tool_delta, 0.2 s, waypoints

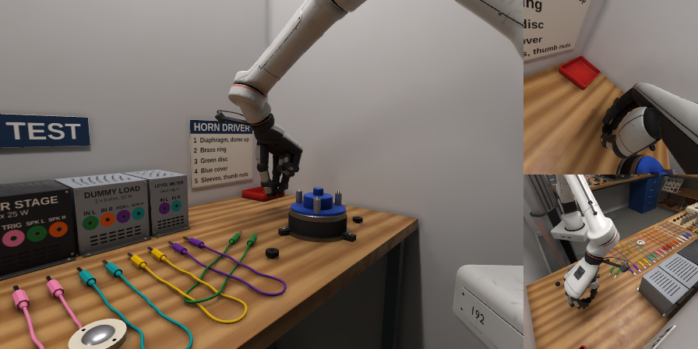R 34 161 832, 1 100 -2, 60 1 80, 17, tips 21 47 176, 33 86 178, 9 85 178, -14 61 79, -32 59 72. Base. Camera 1038, 0 14 99, 100 0 0

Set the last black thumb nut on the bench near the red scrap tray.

R504501538499502500485t500508498i500498500m500496498r500500500l501500500 B500500500
